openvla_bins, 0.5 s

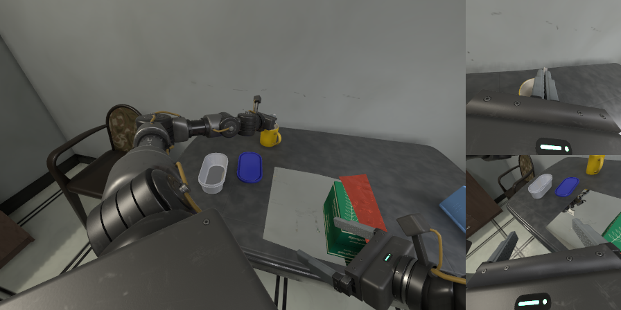R 177 165 382, -52 -7 85, 81 -36 46, 110. L 175 -168 872, 60 -27 75, 78 39 -49, 2. Camera 545, 0 -78 -62

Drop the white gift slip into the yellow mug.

128 128 128 128 128 128 255 128 139 136 128 128 128 96
